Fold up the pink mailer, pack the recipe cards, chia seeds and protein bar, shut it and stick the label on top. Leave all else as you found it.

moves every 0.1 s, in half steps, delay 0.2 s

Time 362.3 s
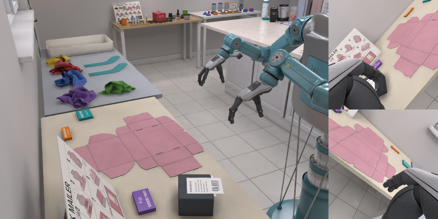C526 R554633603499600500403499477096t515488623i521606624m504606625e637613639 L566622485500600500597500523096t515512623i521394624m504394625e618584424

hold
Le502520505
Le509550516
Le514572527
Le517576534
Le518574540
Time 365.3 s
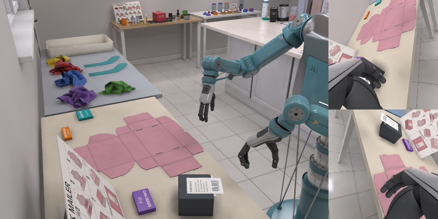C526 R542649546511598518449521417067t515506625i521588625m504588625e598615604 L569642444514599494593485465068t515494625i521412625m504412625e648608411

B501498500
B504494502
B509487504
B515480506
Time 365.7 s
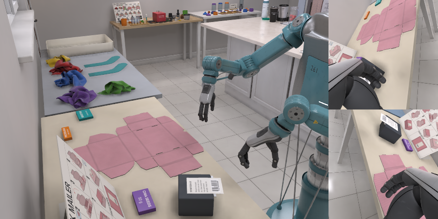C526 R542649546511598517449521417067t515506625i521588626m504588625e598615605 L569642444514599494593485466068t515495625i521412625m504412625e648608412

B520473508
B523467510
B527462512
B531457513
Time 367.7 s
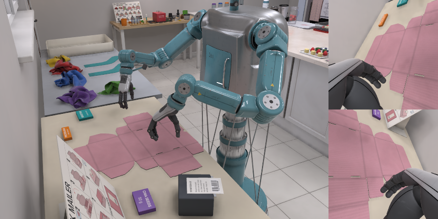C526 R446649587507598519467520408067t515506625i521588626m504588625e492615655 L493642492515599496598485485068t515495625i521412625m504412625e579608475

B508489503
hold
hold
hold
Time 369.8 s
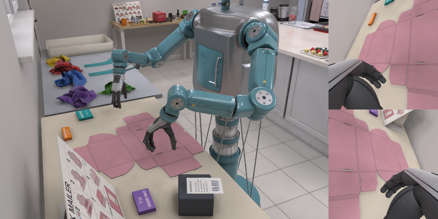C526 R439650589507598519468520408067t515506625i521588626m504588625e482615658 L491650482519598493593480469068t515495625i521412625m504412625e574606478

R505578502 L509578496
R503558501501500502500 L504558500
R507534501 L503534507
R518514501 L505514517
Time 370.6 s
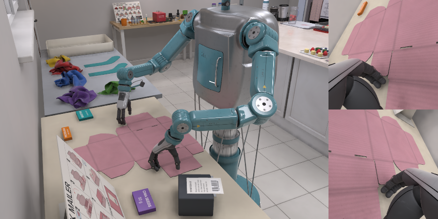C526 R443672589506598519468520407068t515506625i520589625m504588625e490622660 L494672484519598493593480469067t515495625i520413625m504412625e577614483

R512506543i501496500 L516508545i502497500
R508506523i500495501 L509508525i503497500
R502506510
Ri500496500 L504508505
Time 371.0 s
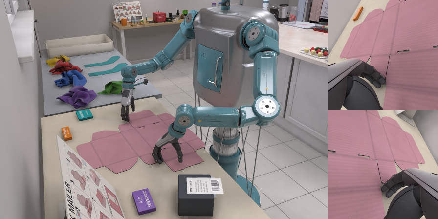C526 R447673599506598518468519407068t515506625i521590625m504588625e493622669 L497672495518598493593480469067t515495625i520413625m504412625e581616484

Li502497500
Li502496500
Le499512513
Ri500500501 Le501526526
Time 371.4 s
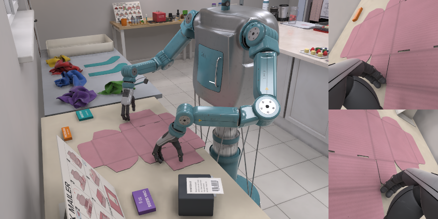C526 R447673599506598518468519407067t515506625i521587625m504588625e493622670 L497672496518598493593480469067t515495625i521413625m504412625e581616484

Ri500502501 Le499532533
Ri500502500 Le498526529
Ri499503500
hold
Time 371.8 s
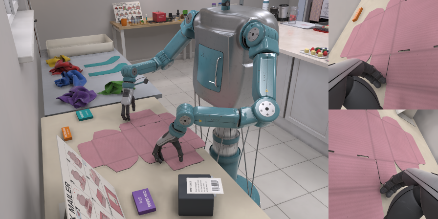C526 R447673599506598518468519407066t515506625i521586626m504589625e493622670 L498672496518598493593480469068t515495625i521412625m504412625e581620488

Ri499503500 Li501496500
hold
Ri500503499
R501506502t500498500i500505499m500501500 Li501499501m500501501
R503482492502494499500t500493500i500512499m500507500 L507484510503504501500t500494500i500507500m500507500
R509450476499488498500t500487500i499516499m500515500 L512450523505506506500t500489500i500512500m500512500
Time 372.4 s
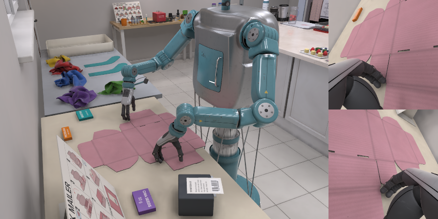C526 R447672600506598519468520407067t515506625i521587625m504588625e493622670 L498672496518598493593480469068t515495625i521412625m504412625e581621490

R522446455497478499500t500487499i500514499m500515500 L526442539509508516500t500489500i499500500m500512500
R538472437496468500500i500506500m500509500 L543468562515510524500t500490500i500493500m500505500
R547494429493462499500t500496499 L553490575518512531500t500497500m500505500
R548502426491460500500i500498501 L554496577519512533500t500497500
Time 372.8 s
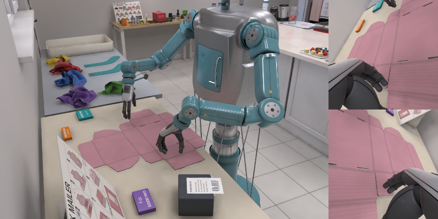C526 R450665593504598518479519404096t515493624i521605624m504603625e491620668 L501664502511599497593489464049t515485625i521418626m504424626e586621489

R548502426491460500500 L554496577519512533500t500500499i500501500m500501500
R548502426493462499500m500499500 L554496577518512531500t500491498i500507500m500502499e591494527
R548502426493462499500 L554498577518514531500t500498500i500502500m500501500e585490528
R548502426491462500500 L554498577519514533500i500506500
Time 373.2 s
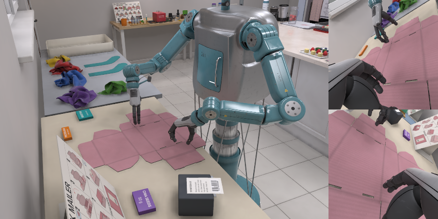C526 R460665578500599513507513401096t515490624i521604625m504604625e489622658 L511663519487599510589516457046t515481624i521413626m504426625e606621492

R548504426490460498500 L554498577519514533500i500509500
R546508427490462498500 L554498577521514532500t500496499i500503499m500502499
R536526447493472499500 L551502576520512530500t500501500i500501500m500499500e547480516
R518542472496484500500 L548506573518510531500t500501500i500504500m500499500e550504552
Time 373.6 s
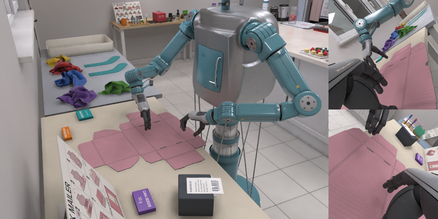C526 R470666562498600507534507406096t515490624i521604625m504604625e488622646 L522662535467591526577542452039t515479624i521422626m504428625e623617496

R506550495 L539522572516512532500i500505500e542534599
R504548509 L526546569516514532500i500505500
R501534513 L515544553514510527500t500492499i500504499m500503499
Rm500501501 L504522524t501485497i500507499m500505499
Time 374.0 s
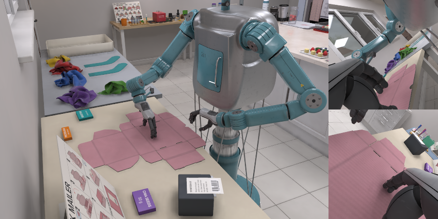C526 R474673557498600505544505410096t515490624i521604625m504604625e490623639 L530664549453579538564561453038t515479624i521425625m504427625e633617507

Lt500501500i500501500m500500501
L497502497i500498501m500498501
Rm500499503
L497506499
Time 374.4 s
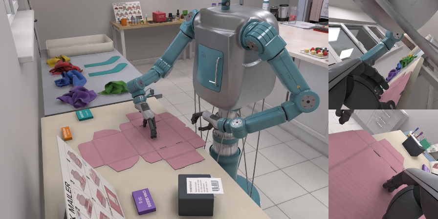C526 R473674557498600500544500410096t515490624i521604625m504605623e491624641 L532669556446571545554571455028t516472623i521430625m504429625e633623520

Rm500498503 L490526493500498500500
L481544487
L470532483500498500500
Rm500498503 L465506481
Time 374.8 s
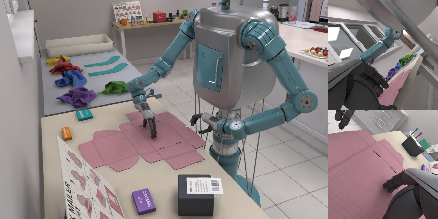C526 R474674557499600499544500410096t515490624i521604625m504604624e491624641 L531673556445571545555571455036t515478624i521427626m504428625e632624521

L469476483
L473456484
Rm501498503 L469440483t497499500e494490457
L464434483t496496500e488490448
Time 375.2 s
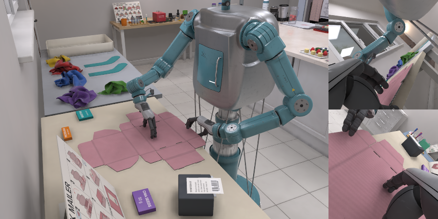C526 R473674557499600499544500410096t515490624i521604625m503604625e491624641 L526674553445571545555570455038t518480624i521427626m504428625e627627520

Rm504497502 L453438479t494493500e475494450
L444450472t493491500e460500454
L435466468t493491499e448508462
Rm505497502 L432482465t494492499e440512468
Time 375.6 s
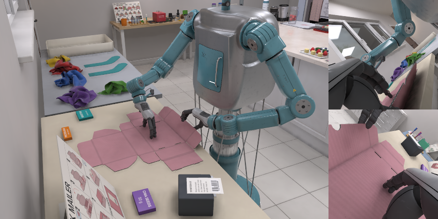C526 R473674557498600499543500410096t515490624i521604625m502605626e491624641 L518660549445571544556570455040t518483625i521427626m504428625e625625511

Rm505496502 L430500466496500495500e433512468
L432516469491500491500e431508467
L440526474488500488500t494495499
R507526510 L453528479489500490500
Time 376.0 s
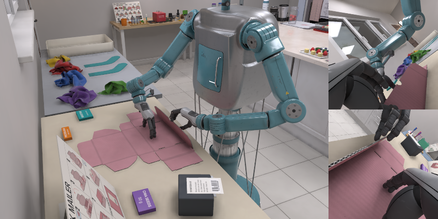C526 R473674557498600499543500410096t515490624i521604625m503605625e491624641 L505658543448573543557568454036t517478625i521427626m504428625e614627504

Rm505495502 L472520486492500492500t494499499
L489508496497498499500t492502499i500498500m500498500
L516486512505498511500t489511500i500493500m500492500
L545470528510500517500t488514500i500493500
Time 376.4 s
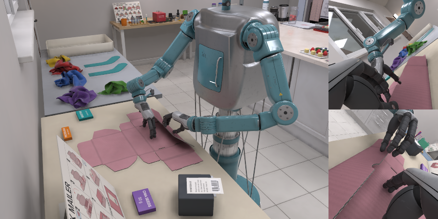C526 R473674557498600499542500409096t515490624i521604625m503605625e491624641 L499662539453579539562561450031t520473624i521427626m504428625e604627499

Rm505494501 L570474539511500515500t491514500
L578494538509502509500t496509500i500500499m500501500
Rm505494502 L570512515504510505500t499511500i500496500m500496500
L556522488502522504500t504511500i500490500m500490500
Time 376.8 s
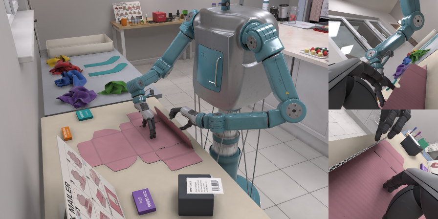C526 R473674556498600499543500409096t515490624i521604625m504605625e491624641 L509657546447572544556569455051t509486624i521420626m504420626e614627503

L539526465501530502500t506511500i500486500m500486499
Rm505493502 L526524451500532500500t506506501m500490500
L520522443499534498500m500495500
Rm505493503 L518518448499532498500t502500500
